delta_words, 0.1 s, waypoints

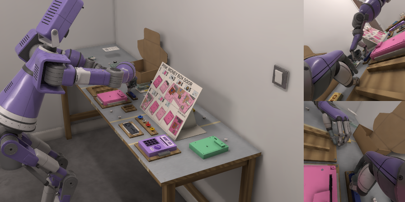R -139 1100 2405, 0 100 0, 15 0 99, 1, tips 18 35 106, 18 59 108, 6 43 74, -10 41 66. L -240 1092 2502, 52 82 -23, -75 57 33, 10, tips 15 -35 124, 21 -59 126, 4 -60 125, -12 -60 122. Base. Camera 1122, 0 44 90, 100 0 0

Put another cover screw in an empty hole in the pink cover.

R down 2 away 2 tipaway 0 close 1t500499501i500499500m500500500r500500500 L down 4 tipaway 0 open 9t500508502i500499499r500500500 B500500500
